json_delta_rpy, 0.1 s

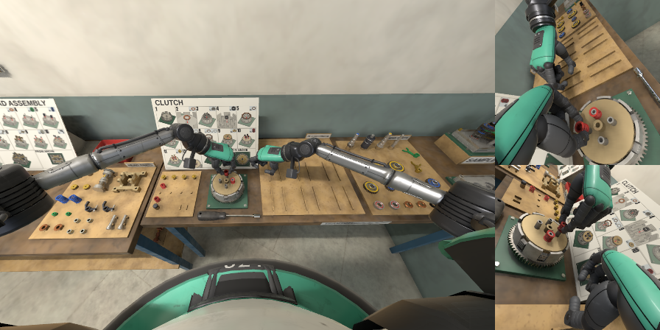R 468 -78 73, 8 16 -98, 46 87 18, 14, tips 17 26 106, 17 68 108, 6 43 74, -10 40 66, -21 39 60. L 451 56 96, -1 -2 -100, -15 99 -2, 6, tips 15 -31 124, 16 -60 125, 7 -45 65, -10 -42 58, -21 -41 52. Base. Head -3 51. Camera 80 -4 596, 62 -3 -78, -5 -100 0

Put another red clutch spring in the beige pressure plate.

{"left": {"position": {"x": -0.2, "y": 0.4, "z": -4.9}, "grip": 0.00}}
